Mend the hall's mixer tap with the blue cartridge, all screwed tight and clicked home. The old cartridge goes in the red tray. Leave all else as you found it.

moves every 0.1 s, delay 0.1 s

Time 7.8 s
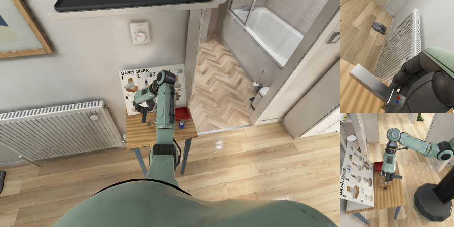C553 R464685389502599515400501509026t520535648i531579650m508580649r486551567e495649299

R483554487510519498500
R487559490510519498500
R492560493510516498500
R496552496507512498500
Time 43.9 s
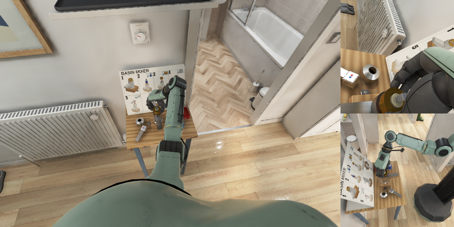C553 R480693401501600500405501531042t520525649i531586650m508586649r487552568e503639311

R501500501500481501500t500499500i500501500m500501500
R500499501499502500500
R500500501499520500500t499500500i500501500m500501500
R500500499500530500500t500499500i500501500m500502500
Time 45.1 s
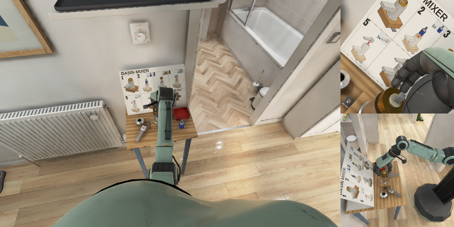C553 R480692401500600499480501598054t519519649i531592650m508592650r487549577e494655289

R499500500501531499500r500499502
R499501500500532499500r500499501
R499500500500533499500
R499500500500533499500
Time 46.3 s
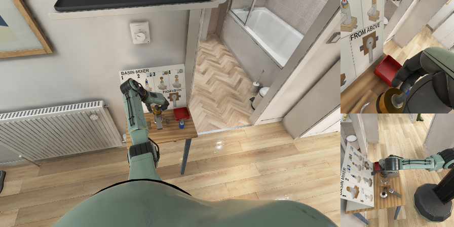C553 R481692401500600501598500520053t519520649i531592650m508592650r487548580e476639308

R500499499499523499500
R500499499499512499500t500501500i500499500m500500501
R500499500499503500500t501510498i500497499m500497499r500500499
Rt502524495i499490498m499491497r500500497
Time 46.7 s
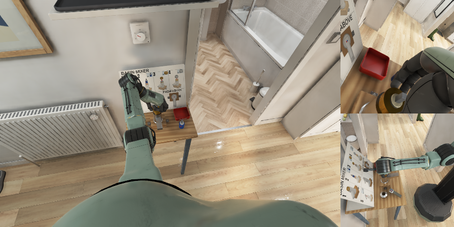C553 R480692401500600500600500498045t519524649i531588650m508588650r487548579e474632314

Rt504534490i498484497m499485495r500500496
R501499500500497500500t503531491i498486497m500487496r500500496
R501499500500488500500t503530492i499485497m500486496r500500497
R501499500500477500500t502526494i499487498m500488497r500500497
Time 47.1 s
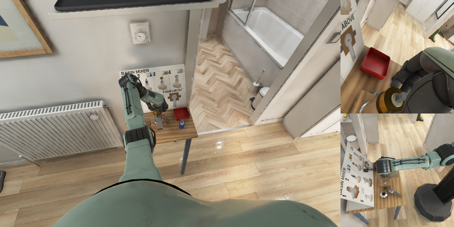C554 R480692401500600500600500503041t519527648i530586650m508586649r487548575e474632314

R501499500500469500500t502522495i499490498m500490498r500500497
R501500500500465500500t501517496i499493498m500493498r500501497
R501500500500464500500r500501497
R501500500501464500500t502529492i498487497m500488496
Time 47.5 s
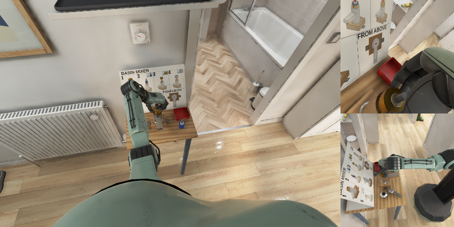C553 R480692401500600499584500554041t519526648i531586649m508586650r487549571e480647299

R501500500501464501500t503536489i498483496m500484495r500501498
R501500500500464501500t503537489
R501500501500465500500t503537488i498482495m500483494r500502499
R501500501501466500500i498482496r499502499
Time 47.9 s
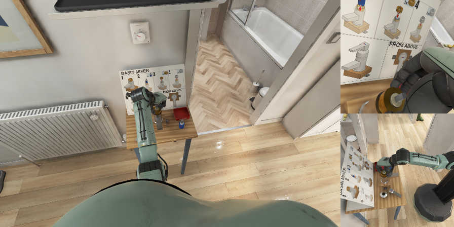C553 R480692401500600499549501587040t520526649i531585649m508585649r487550569e485653292

R500500501501467501500
R500500501500467501500
R500500501500467501500
R500500501500467501500
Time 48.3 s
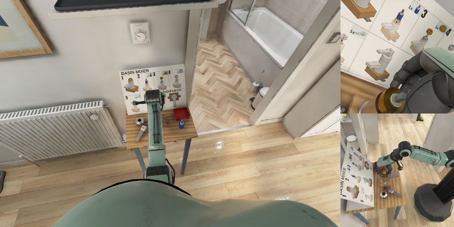C553 R480692401501600500495501600040t520526649i531585650m508585649r486552568e492656288

R500500501500468501500
R500500501500467501500
R500500501500466501500
R500500501500466501500t502536489m499484495
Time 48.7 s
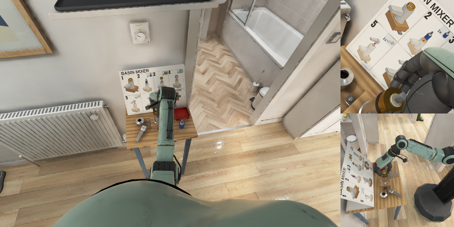C553 R480692401501600500447500585040t520526649i531585650m508585649r486552568e498653294

R500500501499466501500
R500499501499464501500
R500498501500463501500
R500497500500464500500t502534490i498483496m500485495
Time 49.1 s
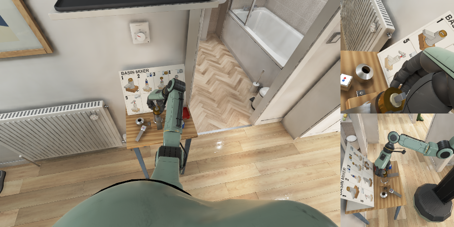C553 R480692401501600500414500551040t519526649i531585650m508586650r486552568e501646303

R500496501499469500500
R500496500499476501500
R500497500500487501500
hold
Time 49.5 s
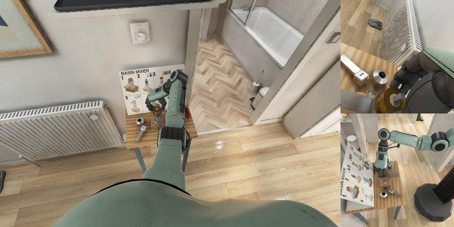C554 R481691401500600500401500511040t519526649i531585650m508586650r486552568e503632317

hold
R499485500499501500500
R500471500499503500500
R503465498500505500500
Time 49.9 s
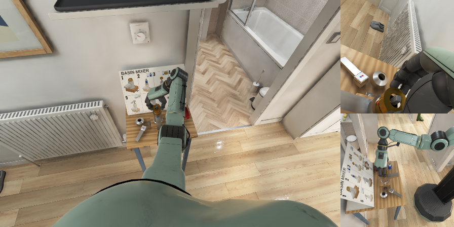C554 R480685401500600500401500513040t519526649i531585650m508586650r486552568e503632317

R507468493500507500500t502533490i498484496
R517483486500508500500
R527502478499510500500
R534520473499513500500
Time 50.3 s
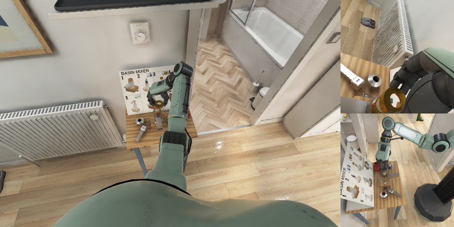C553 R488677395500600501403500525040t518527648i532585650m508586650r486552568e506640310

R537532471499515500500
R535542471499516500500
R530547475500516500500
R524553480500515500500
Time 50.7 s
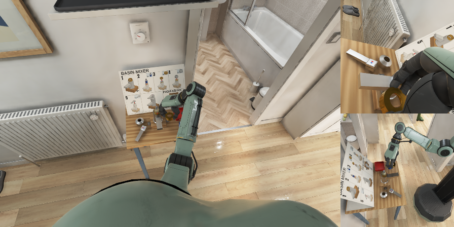C553 R501692385500600500411500545040t518527648i532585650m508586650r486552568e510650296

R519555485500514500500t504533490
R513554490500512499500
R507549494500508499500
R503536497500504499500
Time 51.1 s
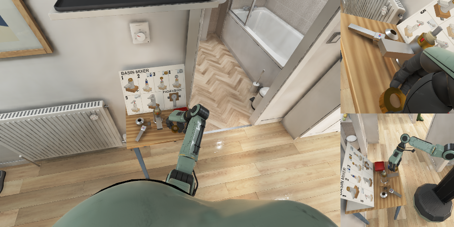C553 R509718379499600499422500563040t519526649i532585650m508586650r486552568e510658282

R500521499t502526493i498487497m500488496
R499510500t501509498i499496499m500496499
R500504500t500499500i500501500m500501500
R500501500
